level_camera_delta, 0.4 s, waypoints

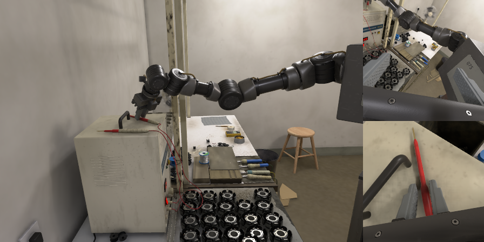R -187 285 995, -43 81 40, 68 0 73, 21. L 494 15 521, -33 32 89, 88 -23 41, 110. Camera 734, -1 30 95, 100 5 0

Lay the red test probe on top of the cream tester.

R500500500500500500511 L500500500
